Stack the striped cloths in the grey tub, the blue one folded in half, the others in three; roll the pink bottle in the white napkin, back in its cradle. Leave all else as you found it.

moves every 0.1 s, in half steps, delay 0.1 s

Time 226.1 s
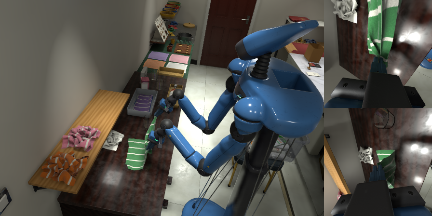C535 R505754581443582510582557497002e596761565 L495778523458590507590543491003e576759474

R544542501500496497500 L541538500502496496500
R544540501502498496500 L538536500502496496500
R544540501502498496500 L538534500501496494500
R542542502501498494500 L537534501501496494500
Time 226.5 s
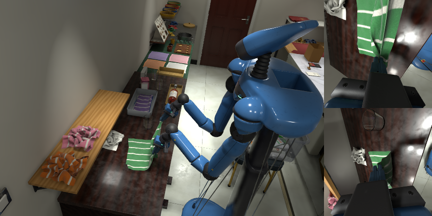C535 R515764581445583509583555500002e609763563 L505786523461592506592540495003e583761470

R541542500499498493500 L537536501501496494500
R543544499499498493500 L537536501502496496500
R542544502498498491500 L536534500500496497500
R542542502500498490500 L532530502499496496500
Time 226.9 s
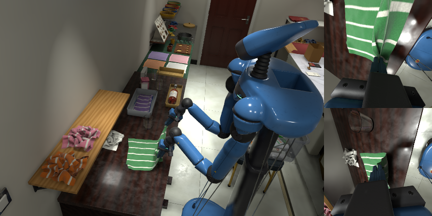C535 R524773582449586508586551501002e621764561 L513794524464593506593537498003e589762466

R540542502501500492500 L530528502501498494500
R534542501498500491500 L524526501502498496500
R531542501498498491500 L520524499500498497500
R528544500501498492500 L516520500500498497500
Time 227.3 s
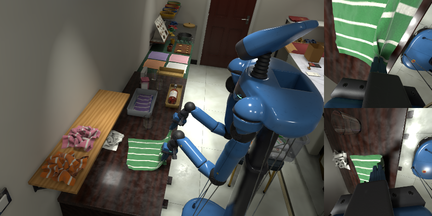C535 R534784582455589507590545501002e631763557 L520801524466594505594534501003e592763463

R527544502501498492500 L513518500502498496500
R526546500498498491500 L511518501500496497500
R526548500498498491500 L510516500500496497500
R523546500501498492500 L508514501
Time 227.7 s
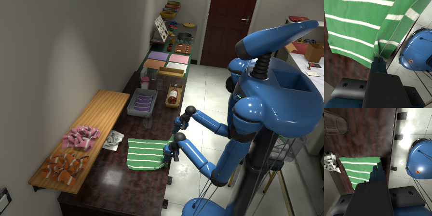C535 R539793582461592506592539503002e635762556 L522805524468595505595532503003e593763462

R521544501501498492500 L508514501500498497500
R518542501498498491500 L508512501
R518536501499500493500 L506510501
R516528500501500494500 L504508499502498499500
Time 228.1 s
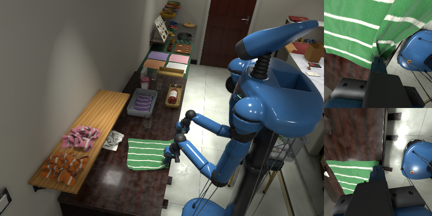C535 R544803582467594505594533504002e638761555 L524808524469595505595531504003e594763462

R511522501499498496500 L504506499
R506512501
hold
hold
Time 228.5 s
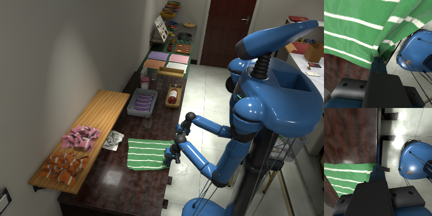C535 R546808583469595505595531505002e639761554 L525810524470595505595530505003e594763461

hold
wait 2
R500500500500500500512 L500500500499500498511
hold
R500498500 L501498502500500500500
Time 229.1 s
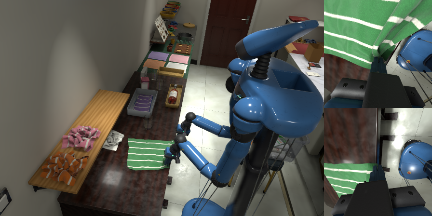C535 R546808582469595505595531505005e639761554 L525810524470595504595530505003e594763461

hold
hold
hold
R502500499500500500514 L500500500500500500514
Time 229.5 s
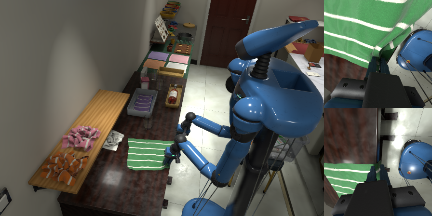C535 R546808582469595505595531505014e639761554 L525809525470595505595530505014e594763461

hold
R503498500500500500514 L502498499500500500515
L502496499
R503496500 L502496499
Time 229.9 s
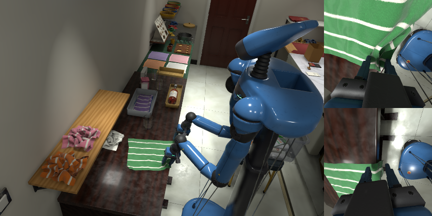C535 R546808582469595505595531505042e640761554 L525809524470595505595530505042e594763461

R502490499 L500490500
R499482498 L500482500
R497474500 L500474500
R497468500 L499468498
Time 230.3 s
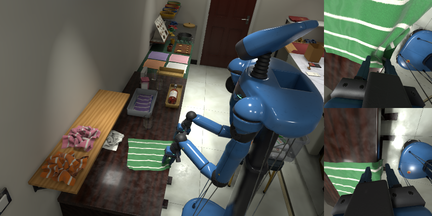C535 R546805582469595505595531505042e640761554 L525806524470595505595530505042e594763461

R497466500 L498464497
R496466501 L498466497
R494472499 L499474498
R493482498 L498482497
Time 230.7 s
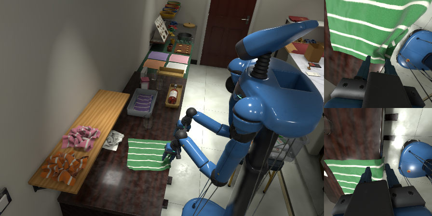C535 R546798582469595505595531505042e638761555 L525799524470595505595530505042e593763462

R489492499 L495490497
R482498499500500497500 L492498496500500497500
R470502498501500494500 L485502494499500496500
R458504498499500493500 L479502493498500494500
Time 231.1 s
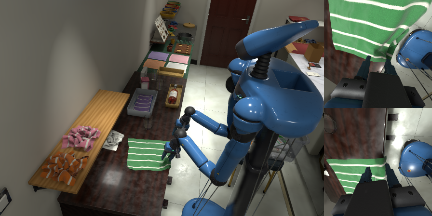C535 R541796582471596505596529505042e632763557 L523797523472596504596528505042e592763464

R448504498498500491500 L475502492498500491500
R442504498498500491500 L471504490498500491500
R436506497497500490500 L468504489500500490500
R431506497498500488500 L466504489498500488500
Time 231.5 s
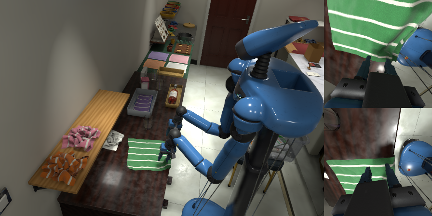C535 R530797581477597504597523504042e621764561 L518798521477597503597523504042e588762466

R426504497498500488500 L463504489497500487500
R426506497497500487500 L464506487497500487500
R425506496497500487500 L464506487498500488500
R428506496498500488500 L466504489497500490500
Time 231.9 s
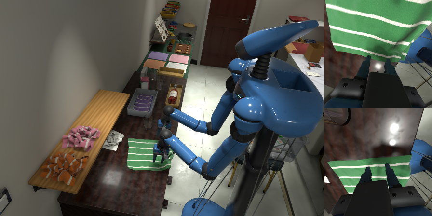C535 R514799581487599502599513504042e600762565 L510799518487599502599513504042e580761470

R431504497497500490500 L467502491497500490500
R435504498498500491500 L468504489498500488500
R442504498498500491500 L473504491500500490500
R449504497498500491500 L475502492498500491500
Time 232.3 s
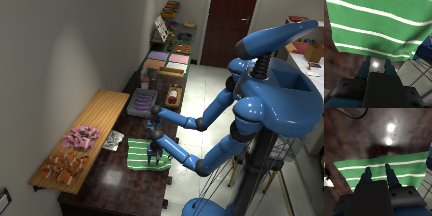C535 R499800580495600501600504504042e582756567 L502801516496600501600504504042e572758473

R460502498498500494500 L479502493498500494500
R470500498500500497500 L486500496499500496500
R484500500 L493500498
R497498500500500500500
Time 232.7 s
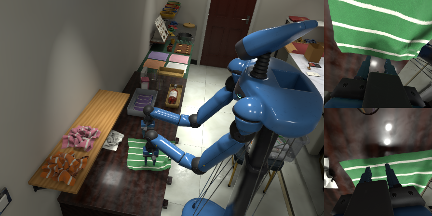C535 R491801579500600501600500504042e570750568 L498801515501600500600499504042e566755475

hold
hold
R500508500 L500506500
R500516500 L498514501
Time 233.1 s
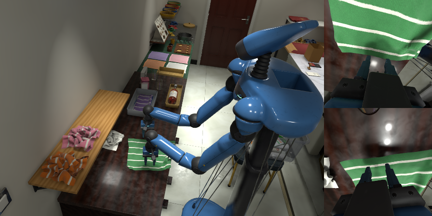C535 R491801579500600500600500504042e570750568 L498801515500600500600500504042e566755475

R501520502500498500500 L496520501
R502522503 L494522502500498500500
R502524503 L494524502
R501526502 L496524501
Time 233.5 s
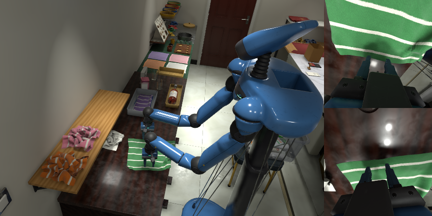C535 R491807580500600500600500504042e570750568 L497807515500600500600500505042e566755475

R503524500500498500500 L496524501
R501522502 L496522501501498502500
R501518502 L496518501
R500512500 L497514500
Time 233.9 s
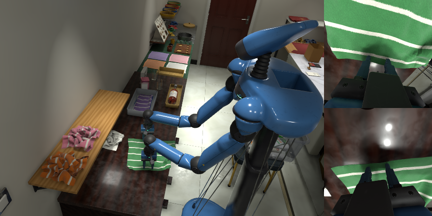C535 R491812580500600500600500505042e570750568 L496812515500600500600500505042e565755475

R500506500
L500500500
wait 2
R503502500 L500502500
R503506500498500501500 L500506500
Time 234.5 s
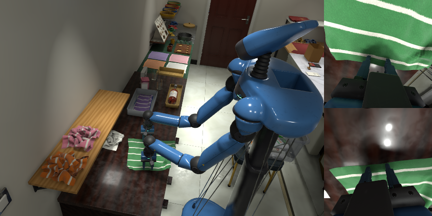C535 R491812580500600500600500505042e570750568 L496812515500600500600500505042e565755475

hold
R500502500 L500502500
R500504500
hold
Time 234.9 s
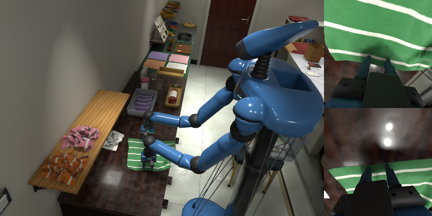C535 R491813580500600500600500505042e570750569 L496813515500600500600500505042e565754475

R500506500
hold
hold
L500504500
R500506500500500500490 L500504500499500498490
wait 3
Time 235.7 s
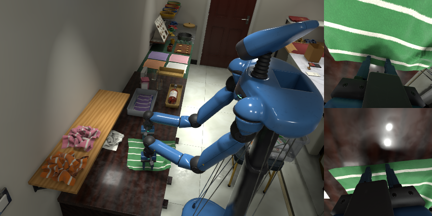C535 R491813580500600500600500505042e570750569 L496813515500600500600500505042e565754475

R500506500500498500497
L500504500500500500497
hold
hold
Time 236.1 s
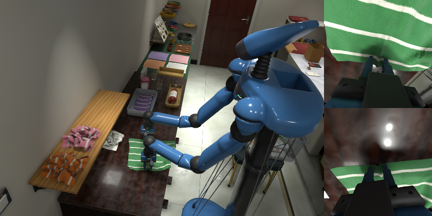C535 R491813580500600500600500506029e570750569 L496813515500600500600500505030e565754475

R500506500499500498490 L498504501500500500490
R500506500499500498490 L498504501500500500490
hold
L500506500
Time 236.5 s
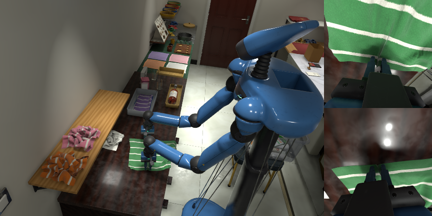C535 R491813580500600500600500506020e570750569 L496813515500600500600500506020e565754475

R500506500500500500490 L500504500500500500490
R500506500500500500490
R500506500500500500490
hold
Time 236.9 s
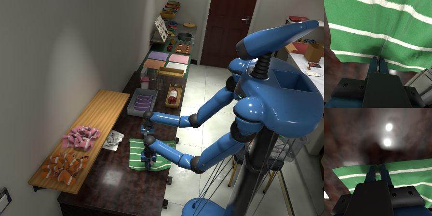C535 R491813580500600500600500506020e570750569 L496813515500600500600500506010e565754475

hold
hold
R500506500500500500495 L500504500500500500495
R500506500500500500495 L500504500500500500495
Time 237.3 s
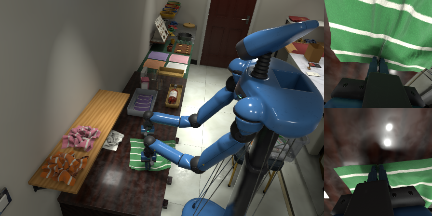C535 R491813580500600500600500506010e570750569 L496813515500600500600500506010e565754475

R500506500499500498495 L500506500499500498495
hold
L500504500
hold
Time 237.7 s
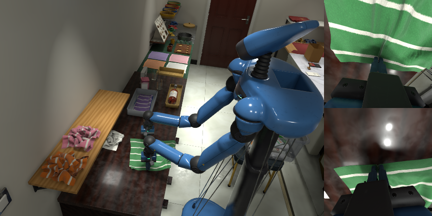C535 R491813580500600500600500506010e570750569 L496813515500600499600500506003e565754476

hold
hold
hold
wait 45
R500496500500500503500 L497492500501500502500
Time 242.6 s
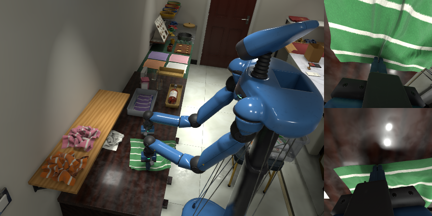C535 R491813580500600500600500506003e570750569 L496813515500600499600500505003e565754476

R500484500499500506500 L499480498501500504500
R500472500499500506500 L500470500499500506500
R503464500499500506500 L500464500499500506500
R503460500499500506500 L500460500499500506500
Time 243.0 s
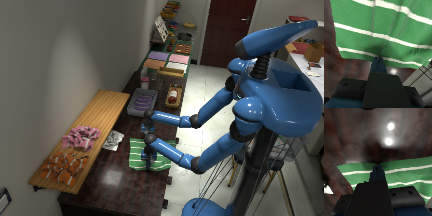C535 R491809580497600499600503506003e572751568 L495808515497600500600503505003e566755475

R500458500499500506500 L502458499501498507500
R500458500501500507500 L500458500501498507500
R500456500501500507500 L500456500501500507500
R500454500499500508500 L500454500499500508500
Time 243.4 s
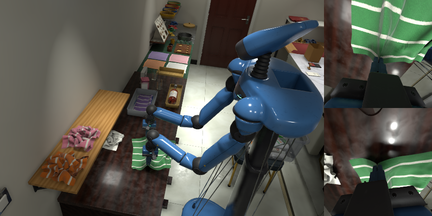C535 R492800580491600499599509506003e575753568 L495799515492600500599508506003e567756475

R500452500499500508500 L499454498499500508500
R500452500500500510500 L499452498499500508500
R500452500500500510500 L500452500499500511500
R500454500499500511500 L498454501499500511500
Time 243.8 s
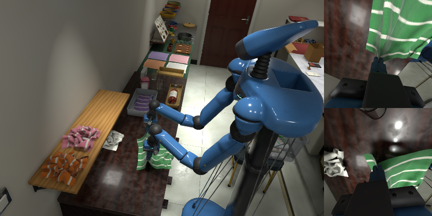C535 R491788580483599499598517506003e577754568 L495787515483599499598517506003e569756475

R498452501500500513500 L497452500500500513500
R498450501500500516500 L496448501500500516500
R498448501499500518500 L497448502499502518500
R498446501499502518500 L495446504499502518500
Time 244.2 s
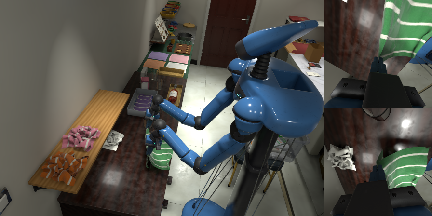C535 R491778581473596498596527506003e578754568 L494777515474596499596526506003e569756476

R500446503499502518500 L494446502498502520500
R498446504499502521500 L493444503499502521500
R497444505499502521500 L493446503499502521500
R495444504499504518500 L491446505499502518500
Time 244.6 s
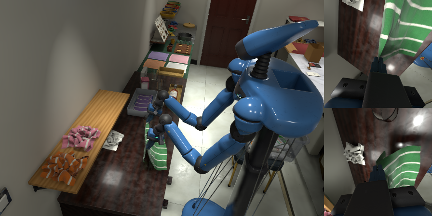C535 R491764581457590498590543504003e581756569 L493764516457590499590543504003e570756477

R495446504498504517500 L491446505499502518500
R495448504500502516500 L491448505500502516500
R497450505500502516500 L491450505498502514500
R495452507500502513500 L488452504500502513500
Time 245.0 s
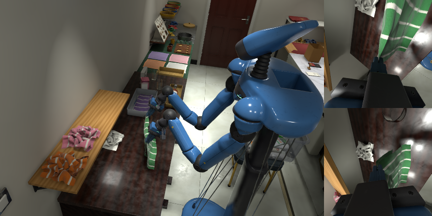C535 R490754582447585499585553502003e581755570 L491754517448585499585552502003e570755479

R492452506500502510500 L487450506500502510500
R489450509500502510500 L483450508500502510500
R486450511500502510500 L480448511500502510500
R483448511500502510500 L479450512499504508500
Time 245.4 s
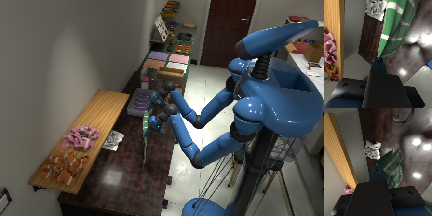C535 R487742584440580500580560500003e576753572 L487741519440580500580560501003e565752484

R483448511499502508500 L478450510499502508500
R483450511501502507500 L476450512500502510500
R483452511501502507500 L477450513500502510500
R482454512499502508500 L479454512501502507500
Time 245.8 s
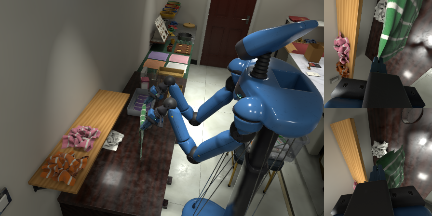C535 R483731587435576501576565499003e569749574 L482730522435576501576565499003e559747489

R483458511501502507500 L479458512501502507500
R485462510501502507500 L480462511499502506500
R486466508499502506500 L483466508499502506500
R488472507500502503500 L487472506501502504500
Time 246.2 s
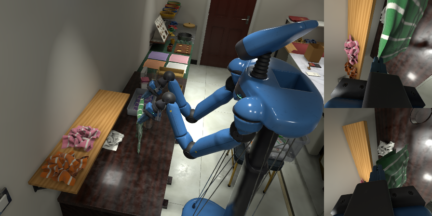C535 R480722589431573502573569498003e564745576 L478722524432573502573568498003e555743492

R491478505500502503500 L491478505501502504500
hold
R500496500501500502500 L498496501
L500498500
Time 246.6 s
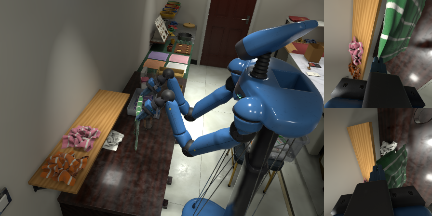C535 R478720590430572502572570497003e562743577 L476719525431572503572569498003e553741493

hold
hold
hold
hold
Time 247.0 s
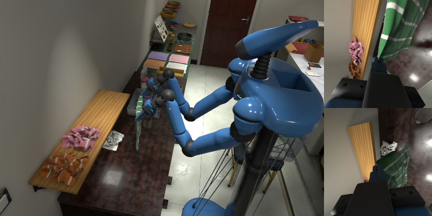C535 R478719590430572502572570498003e562744577 L476719524431572503572570498003e553741493

hold
hold
hold
hold
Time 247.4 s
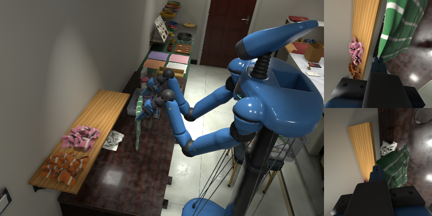C535 R478719590430572502572570498003e562744577 L476719524431572503572570498003e553741493

hold
hold
hold
hold
